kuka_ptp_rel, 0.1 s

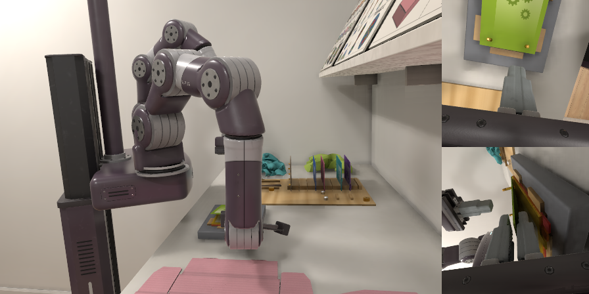R joints 64 42 46 96 -139 -76 -91, 240 -231 54, 25 95 -18, -8 -17 -98, 12. L joints -44 5 39 105 29 29 83, 264 -84 100, -11 -23 -97, -91 42 0, 0. Torso joints 659. Base. Camera 13 -1036 356, 22 96 -16, 97 -24 -6

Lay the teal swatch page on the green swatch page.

R: GRIP(20.6)
